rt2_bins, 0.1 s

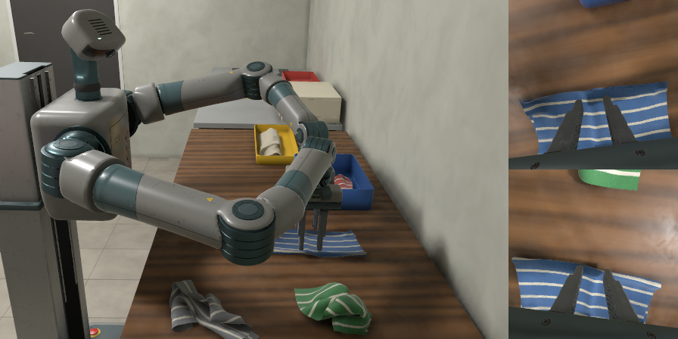R 626 -125 36, 0 6 -100, -100 2 0, 36. L 629 -12 35, -1 -6 -100, 100 -3 0, 36. Base. Camera 449 -1204 676, 2 93 -37, 100 -2 2

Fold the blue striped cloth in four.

0 128 128 127 128 128 128 183 128 128 127 128 128 128 183 128 128 128
